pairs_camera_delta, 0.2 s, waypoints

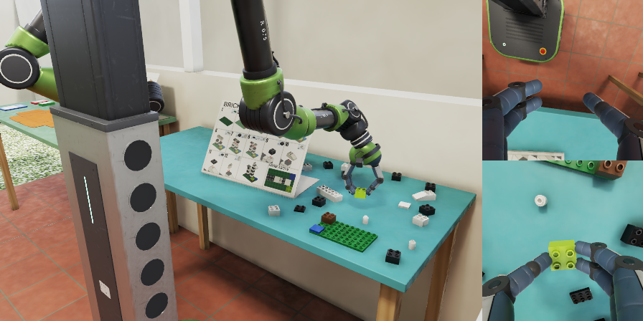R 366 89 1179, 1 93 36, -92 -13 37, 25, tips 0 -21 144, 12 22 146, -12 21 146. L -317 11 1257, 2 94 35, -78 -20 59, 50, tips 0 34 145, 12 -33 146, -12 -33 146. Base. Camera 581, -2 -94 -35

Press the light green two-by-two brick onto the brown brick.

R: position x=-55 y=+2 z=-36 rotation rx=+0.7 ry=+8.6 rz=+4.1 grip=-15 thumb thumb_x=+0 thumb_y=+29 thumb_z=-14 index index_x=+0 index_y=-25 index_z=-10 middle middle_x=+0 middle_y=-26 middle_z=-11 | L: position x=+0 y=+0 z=+0 grip=+1 thumb thumb_x=+0 thumb_y=+0 thumb_z=+0 index index_x=+0 index_y=+0 index_z=+0 middle middle_x=+0 middle_y=+0 middle_z=+0
